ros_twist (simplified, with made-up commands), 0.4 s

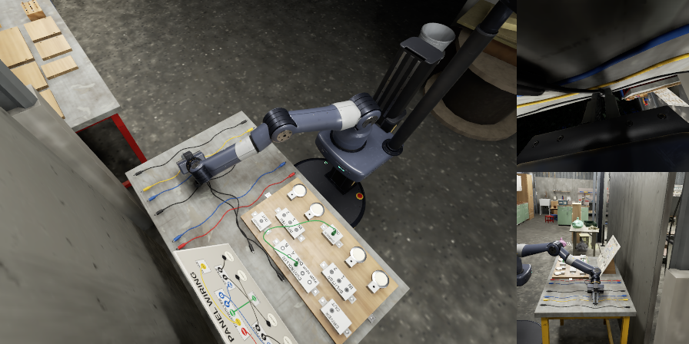R 692 -369 15, -2 -83 -56, 100 -3 0, 11. Base. Camera 841 326 1008, -32 -39 -87, -80 60 3

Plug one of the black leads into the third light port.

twist: {linear: {x: -0.012, y: 0.015, z: 0.057}, angular: {x: -0.06, y: 0.01, z: -0.03}}
gripper: {position: 0.000}
cmd_vel: {linear: {x: 0.000, y: 0.000}, angular: {z: 0.000}}
